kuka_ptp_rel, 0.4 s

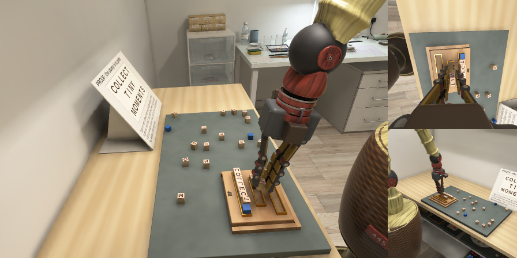R joints 20 -6 39 118 -2 18 -88, 432 -150 98, 18 -8 -98, 91 -36 20, 15. Torso joints 172. Camera 703 157 472, -30 -80 -53, -93 38 -5

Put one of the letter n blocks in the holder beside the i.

PTP_REL {A1 0.55, A2 0.61, A3 0.51, A4 -0.19, A5 0.27, A6 -0.91, A7 -0.79}
GRIP(0.0)
